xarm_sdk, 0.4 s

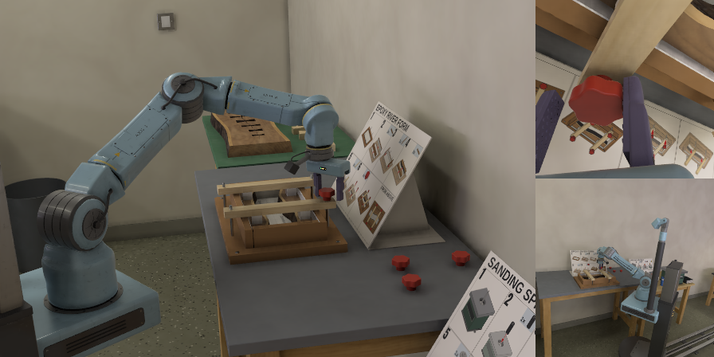R 649 -147 111, 1 0 -100, -17 99 0, 52. Base. Camera -559 -1313 693, 63 71 -31, 74 -67 -5
arm.set_servo_cartesian([649.1, -147.2, 111.1, 180.0, 0.4, -170.3])
arm.set_gripper_position(609)
base.move(0.0, 0.0, 0.0)

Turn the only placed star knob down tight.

arm.set_servo_cartesian([635.2, -148.7, 111.5, 180.0, 0.4, -134.8])
base.move(0.0, -0.1, 0.0)
